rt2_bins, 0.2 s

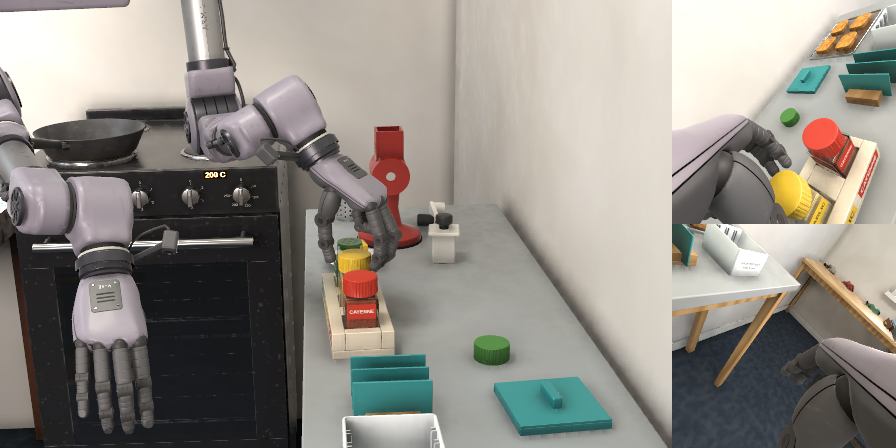R 621 41 861, 0 0 -100, 100 0 0, 96, tips 15 -12 123, 26 105 124, 5 106 125, -16 106 122, -40 102 103. L 470 356 940, 0 -2 -100, -67 -74 1, 54, tips 15 -12 124, 24 -81 125, 5 -81 125, -11 -40 66, -27 -37 60. Base. Camera 1597 6 1352, -92 26 -30, 28 96 -2

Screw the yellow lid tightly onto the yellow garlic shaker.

0 128 128 128 128 128 128 0 128 128 128 128 128 128 128 128 128 128 128 128 128 128 128 128 129 128 129 129 211 123 127 125 128 128 130 128 128 130 129 128 128 128 128 128 128 128 128 128
